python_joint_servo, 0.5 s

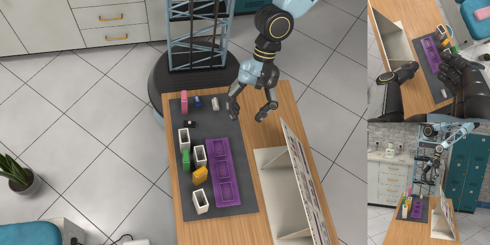R joints -62 68 -59 128 126 32 25, 673 55 310, 49 -20 -85, -37 -93 0, 48, tips 0 -36 176, 30 35 178, 0 35 178, -30 35 178. Torso joints 776. Camera 1148 -178 1229, -45 3 -89, 9 100 -1
arm.servo_j([-1.091, 1.187, -1.035, 2.228, 2.206, 0.556, 0.433])
arm.gripper.move(0.048)
arm.move_thumb(0.000, -0.036, 0.176)
arm.move_index(0.030, 0.035, 0.178)
arm.move_middle(0.000, 0.035, 0.178)
arm.move_ring(-0.030, 0.035, 0.178)
torso.move(0.776)

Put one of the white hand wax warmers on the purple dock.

arm.servo_j([-0.766, 1.317, -1.021, 1.961, 2.009, 0.809, 0.250])
